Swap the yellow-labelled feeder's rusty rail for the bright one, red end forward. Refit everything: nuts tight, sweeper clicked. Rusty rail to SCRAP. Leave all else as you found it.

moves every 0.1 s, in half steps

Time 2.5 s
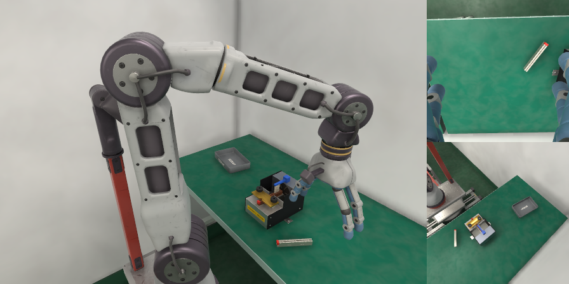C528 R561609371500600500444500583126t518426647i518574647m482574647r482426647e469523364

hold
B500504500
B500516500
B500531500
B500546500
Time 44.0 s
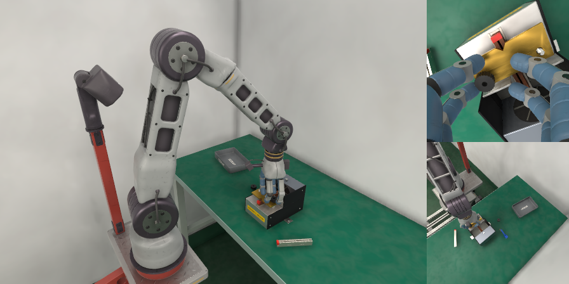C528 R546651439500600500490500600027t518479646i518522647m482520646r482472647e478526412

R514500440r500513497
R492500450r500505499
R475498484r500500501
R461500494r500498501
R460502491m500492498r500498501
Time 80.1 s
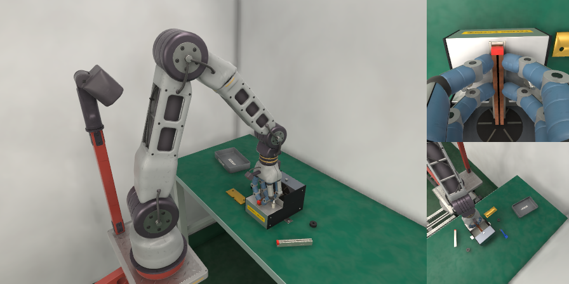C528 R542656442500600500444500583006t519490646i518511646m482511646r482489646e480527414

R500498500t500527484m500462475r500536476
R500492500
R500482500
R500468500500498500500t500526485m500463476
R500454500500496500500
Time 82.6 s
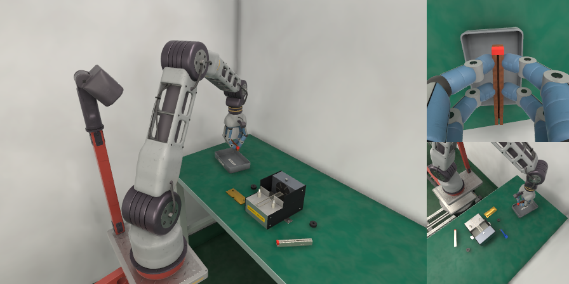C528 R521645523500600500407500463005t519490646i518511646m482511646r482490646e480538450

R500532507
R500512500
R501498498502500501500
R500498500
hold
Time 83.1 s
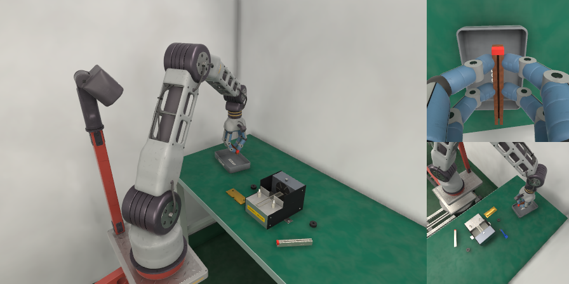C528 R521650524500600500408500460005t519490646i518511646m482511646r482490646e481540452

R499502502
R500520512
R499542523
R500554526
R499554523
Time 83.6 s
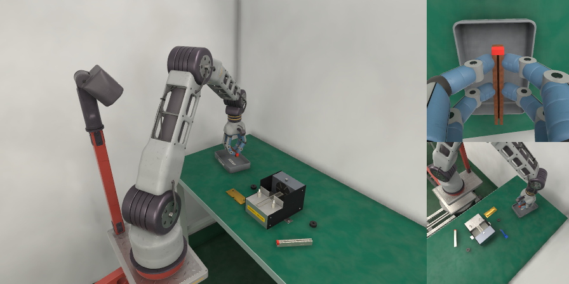C528 R521657528500600500408500460005t519490646i518511646m482511646r482490646e482543457

R499554513
R500552507503500499500
R499542502
R500532500
R500520500
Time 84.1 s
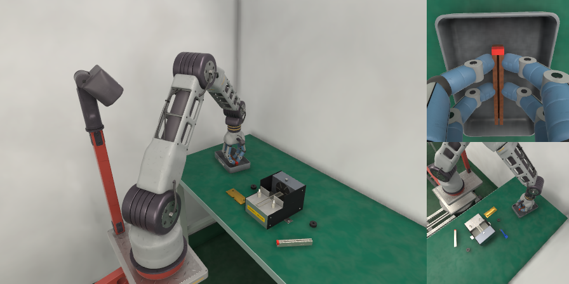C528 R521669530500600501408500460005t519490646i518511646m482511646r482490646e485548463

R500514500
R500508500
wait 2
Rt500514494i500479490m500480490r500520490
Rt500499500i500499500m500499500r500501500
Ri500501500m500501500r500499500
hold
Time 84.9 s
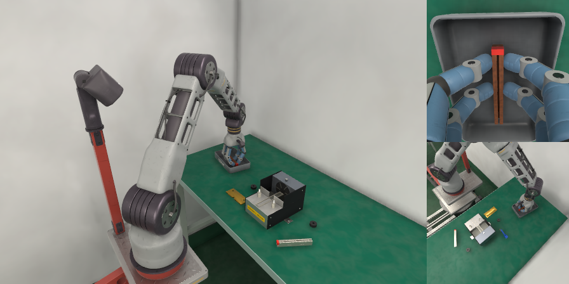C528 R521670530500600501408501460010t519488646i518513647m482513647r482487647e485549464

R500504500t500500499
Rt500499500i500500499m500500499r500500499
Rt500495500i500504500m500504500r500495500
R500498500t500492500i500507500m500507500r500492500
R500480500t500494500
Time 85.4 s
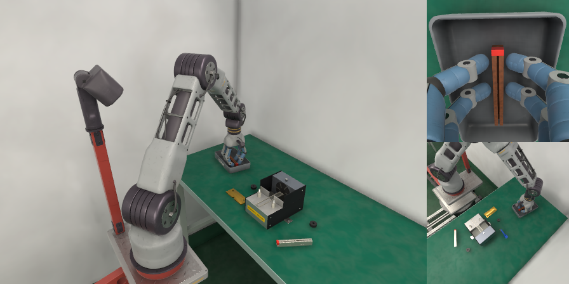C528 R521670530500600501408500460020t519482646i518518647m482517646r482482646e485549464

R501458498i500503500m500504500r500496500
R503438488500506500500m500501500r500499500
R507428474498512499500
R515432446500520500500
R522446421499528502500
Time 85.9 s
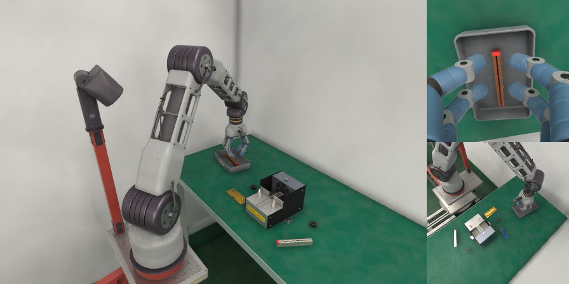C528 R523655522500600501405501470024t519480646i518520647m482520646r482480646e482542455

R526458403499536502500
R527466401499538502500
R528472399500542500500
R528476399498544499500
R529478398498546499500
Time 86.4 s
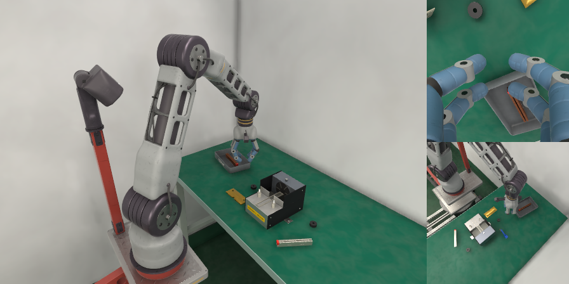C528 R530647496500600501400500506024t519480646i518520647m482520646r482480646e480532436

R529480398499546502500
R529482398499548502500
R529484398497550501500
R529486395497550501500
R529486395500550500500
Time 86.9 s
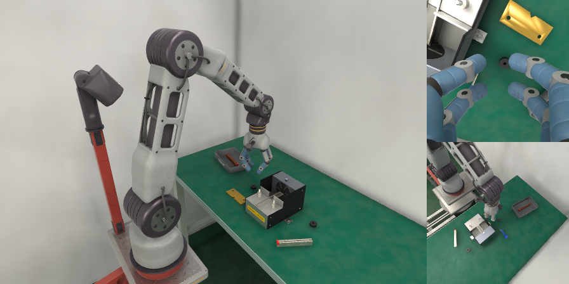C528 R537643472500600501410499544024t519480646i518520647m482520646r482480646e476527421

R530488396500550500500
R529490398498552499500
R529494398497550501500
R530496396497550501500
R530502396499548502500
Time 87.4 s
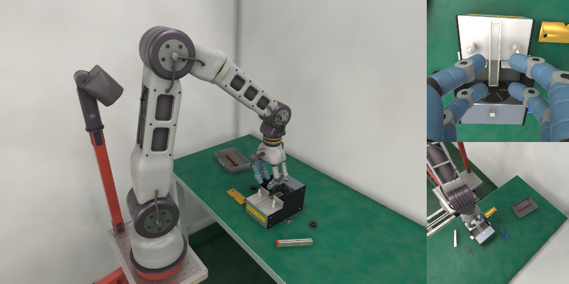C528 R545640443500600501442499582024t519480646i518520647m482520646r482480646e473525411

R528506397498546499500
R529512398498544499500
R529518398498544499500
R529532402499540502500
R525546412497536501500
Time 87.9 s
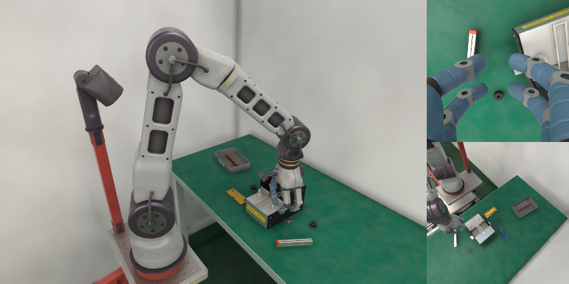C528 R552646417500600502477498597024t519480646i518520647m482520646r482480646e476525406

R520558432498532499500
R514562452498526499500
R508560472498518499500
R504552486498512499500
R500530496
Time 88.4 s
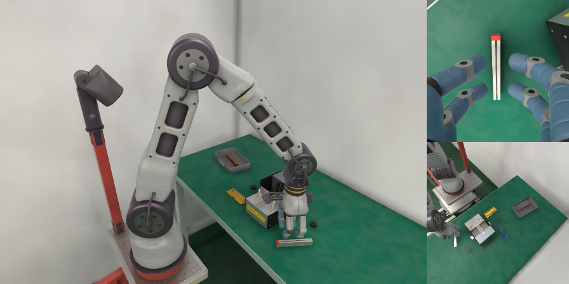C528 R555660407500600501495499600024t519480646i518520647m482520646r482480646e488529404

R501512498500502500500
hold
hold
R497516501
R496536500498502499500
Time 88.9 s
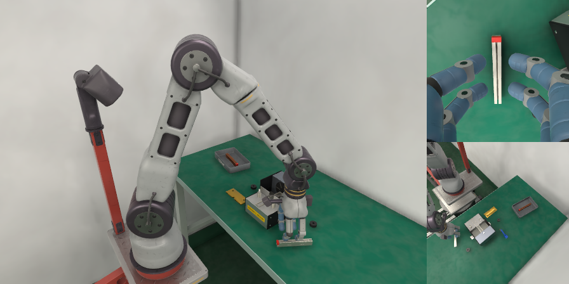C528 R555663407500600501495499600024t519480646i518520647m482520646r482480646e490529404

R494544498
R496538500
R498528499
R498520499499500502500
R500510500
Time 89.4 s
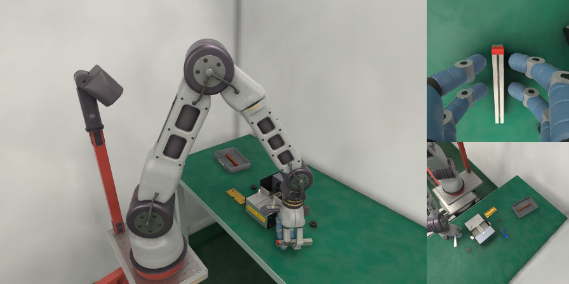C528 R554671407500600500496500600024t519480646i518520647m482520646r482480646e496532404

hold
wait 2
Rt500503500i500497500m500497500r500503500
Rt500504500i500495500m500495500r500505500
Rt500504500i500495500
Rt500504500i500495500m500495500r500505500
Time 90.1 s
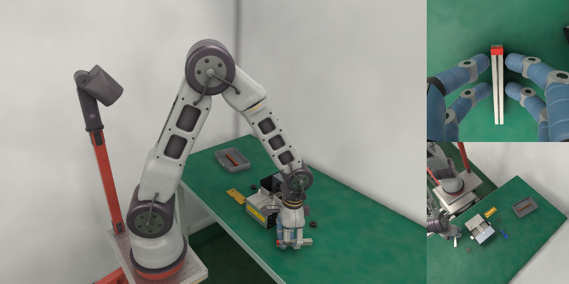C528 R554671407500600500496500600015t519484646i518515647m482515646r482484646e497532404

Rt500504500i500495500m500495500r500505500
Rt500504500i500495500m500495500r500505500
Rt500504500i500495500m500495500r500505500
Rt500504498i500492497m500493497r500507497
Rt500514493i500478489m500478489r500522489
Rt500523487i500465478m500466478r500534479
Rt500526485i500463475m500463476r500537476
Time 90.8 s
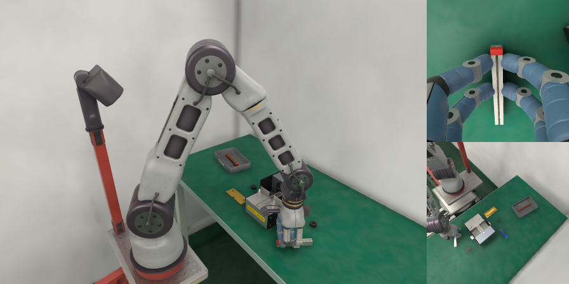C528 R554671407500600500496500600006t519489646i518510646m482511646r482489646e497532404

R500498500i500464476m500464476
R500488500
R500476500501498498500t500524486r500535477
R499460502501494498500
R498446503500492500500
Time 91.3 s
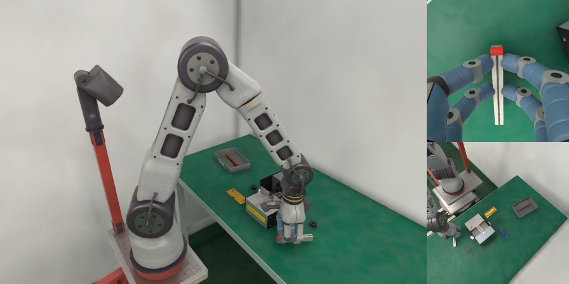C528 R554665407500600500494500600005t519489645i518510646m482511646r482489646e493531404

R496430510498486499500
R494420520499480497500
R489414536501474498500
R482418550501472498500
R476434568501470498500
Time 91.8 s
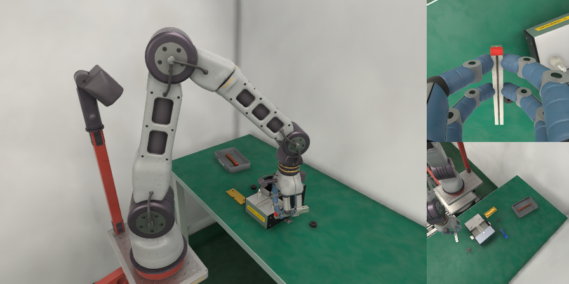C528 R551645416502600500474501597005t519489645i518510646m482511646r482489646e476525405

R473452584502468497500
R470476592502468497500
R467492593501470498500
R473516584501474498500
R478532569503480499500
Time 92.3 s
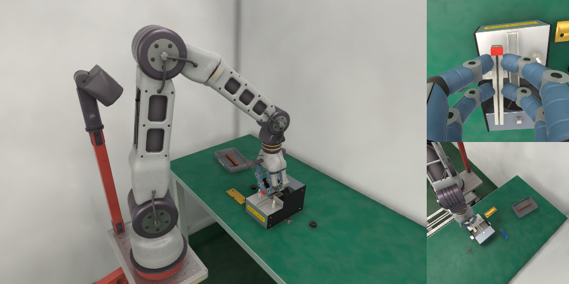C528 R544642438504600501450501586005t519489645i518510646m482511646r482489646e469524408

R487544544503486499500
R492548523503490499500
R496540510
R499530502
R501516498
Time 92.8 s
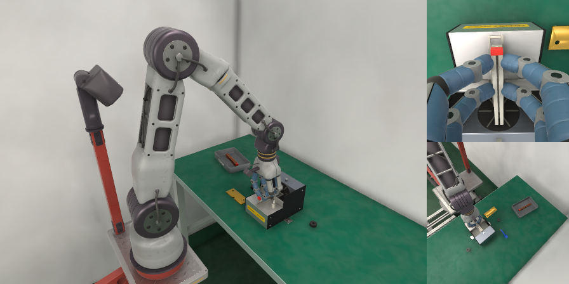C528 R542652443504600503445500583005t519489645i518510646m482511646r482489646e475526412

hold
R500498500
hold
R500500500
R500504500500498500500
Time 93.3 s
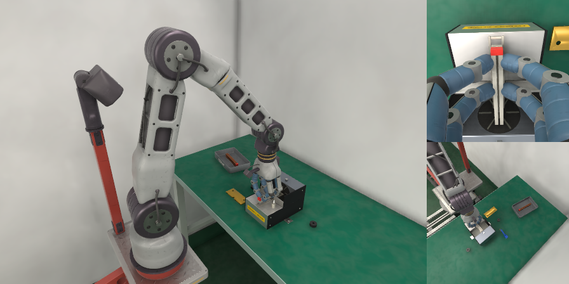C528 R542653443504600503445500583005t519489645i518510646m482511646r482489646e475526412

R498506499
R498508499
R500510500
R500508500
R498506499
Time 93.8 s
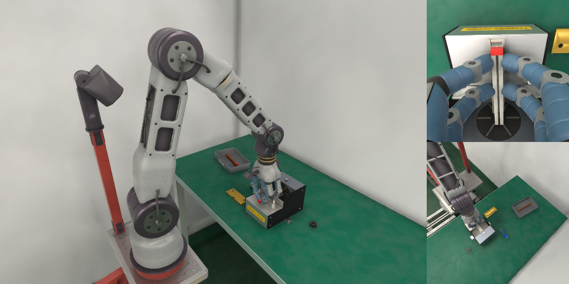C528 R542655443504600503444500583005t519489645i518510646m482511646r482489646e477526413

R497504498
R495502497
hold
R497500498499500502500
R498500499497500505500
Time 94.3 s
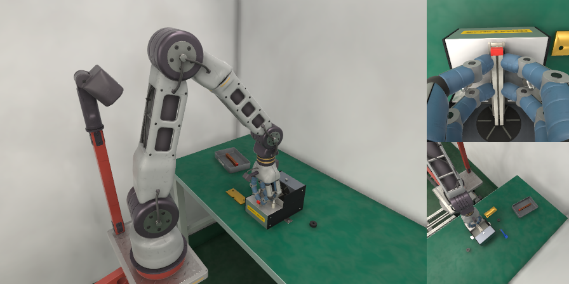C528 R541656442504600502444500583005t519489645i518510646m482511646r482489646e477526413

R500502500496500507500
R500502500497500505500
R500502500497500505500
hold
hold
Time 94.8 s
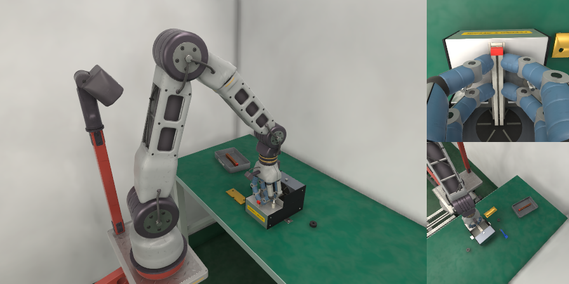C528 R542656442500600500444500583005t519489645i518510646m482511646r482489646e480527414

hold
R498502499t500518491i500471484m500472484r500528484
Rt500506498i500489496m500490496r500510496
Rt500499500i500500501m500500501r500500501
Ri500501500m500501500r500499500
hold
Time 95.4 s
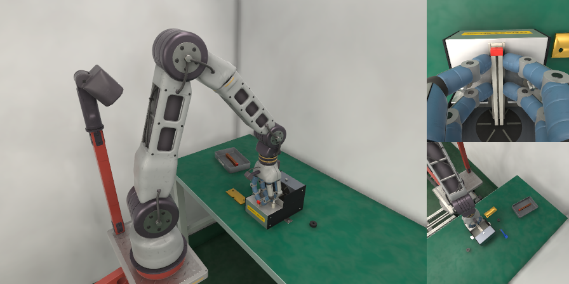C528 R541656442500600500444500583010t519487646i518513647m482513647r482487647e479527414

Rt500500499i500500499m500500499r500500499
Rt500498499i500502499m500502499r500498499
R500498500t500494500i500507499m500506499r500494499
R500490500t500493501i500508500m500507500r500493500
R500480500t500495502i500505501m500505501r500495501
R500462500t500499501r500498501
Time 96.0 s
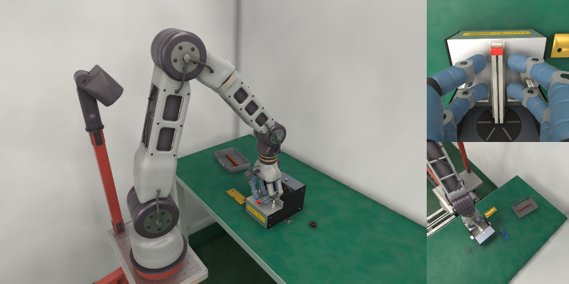C528 R541654442500600500444500583024t519480646i518520646m482519646r482481646e478527414

R500448500
R502440501
R502444501
R500462500
hold
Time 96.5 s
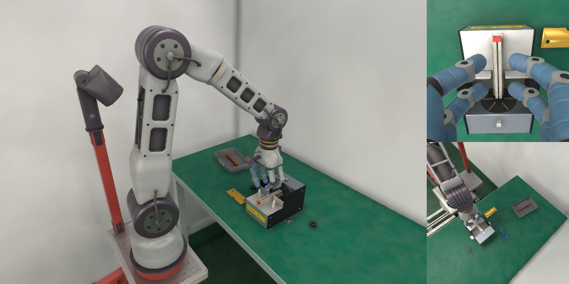C528 R541641442500600500444500583023t519481647i518520647m482520647r482480646e470525410

hold
hold
Rt500497501i500503501m500503501r500497501
Rt500484504i500515504m500516504r500485504
Rt500465504i500535504m500535504r500465504
Rt500456500i500546499m500546500r500454500
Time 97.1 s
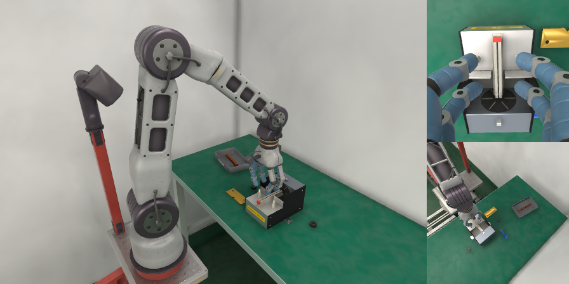C528 R541641442500600500444500583053t519465651i518534651m482534651r482466650e470525410

Rt500462496i500540496m500540496r500460496
Rt500477495
Ri500511497
Rt500497499
hold
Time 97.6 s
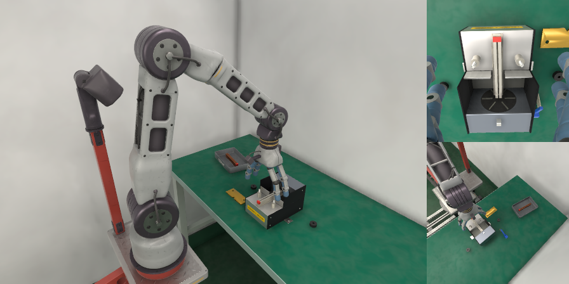C528 R541641442500600500444500583126t519426646i518573647m482573647r482427647e470525410

hold
hold
R495504508500504500500t500507500i500497500m500497500r500503500
R489508514500510500500t500510500i500493500m500493500r500507500
R482512522500520500500t500512500i500490500m500490500r500510500
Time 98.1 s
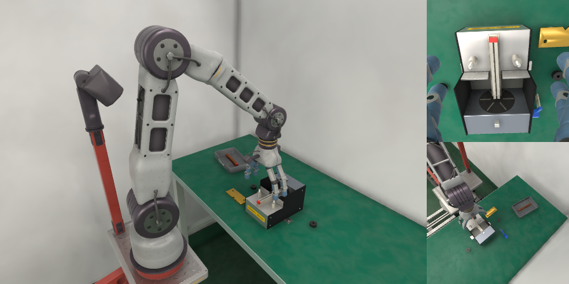C528 R540642444500600500447500585122t519432647i518570647m482570647r482430647e470525410

R479514525500528500500t500510500i500490500m500490500r500511500
R478516527500534500500t500507500i500490500m500490500r500511500
R478516527500538500500t500505500i500489500m500489500r500511500
R479516525500538500500t500504500i500489500m500489500r500511500
R479516525500538500500t500505500i500489500m500489500r500511500
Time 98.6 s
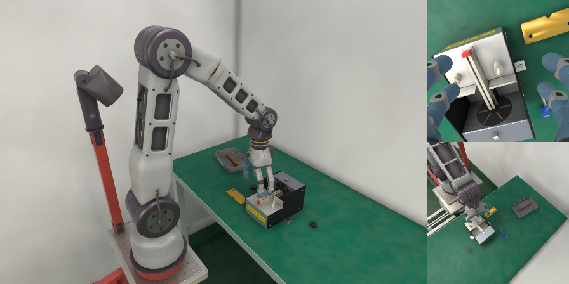C528 R535646450500600499474501597094t519444647i518554647m482554647r482447647e470525412

R481514523502538501500t500506500i500489499m500489499r500511497
R481512523502540501500t500507500i500489494m500489494r500511492
R482512522500540500500t500508500i500489490m500489490r500511489
R482514522500538500500t500508497i500489486m500489486r500510486
R483514523500538500500t500509494i500491489m500491489r500504494
